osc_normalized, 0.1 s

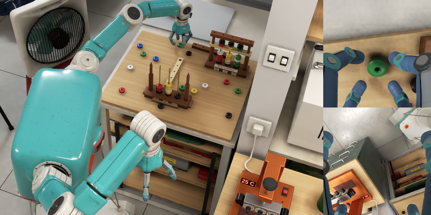R 349 -296 1197, 0 0 -100, 0 100 0, 126, tips 0 -73 123, 72 0 123, 0 72 123, -72 0 123. L 427 732 789, 0 0 -100, 94 34 0, 44, tips 0 28 123, 30 0 123, 0 -29 123, -30 0 123. Base. Camera 402 -1031 2349, -2 65 -76, 100 6 3

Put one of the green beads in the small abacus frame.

[0.000, 0.000, 0.000, 0.000, 0.000, 0.000, -1.00, 0.000, 0.000, 0.000, 0.000, 0.000, 0.000, 0.000, 0.000, 0.000, 0.000, 0.000, 0.000, 0.000, 0.002, -0.021, 0.000, 0.000, 0.000, 0.45, 0.000, -0.011, 0.000, -0.009, 0.000, 0.000, 0.000, 0.009, 0.000, 0.009, 0.000, 0.000, 0.000, 0.000, 0.000]
